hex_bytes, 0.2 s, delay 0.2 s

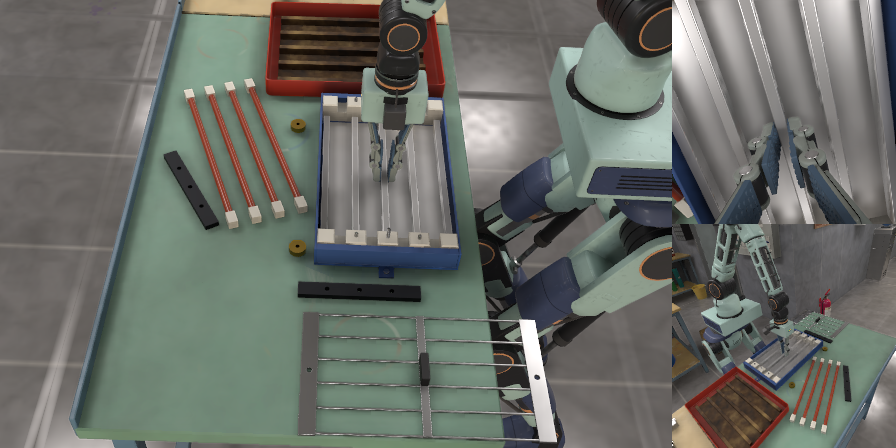R 118 913 929, 0 100 0, 100 0 -1, 11. Base. Camera 941, 3 75 66, 100 -4 0

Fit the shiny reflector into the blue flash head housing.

8007FF7FA800800800D07800800800
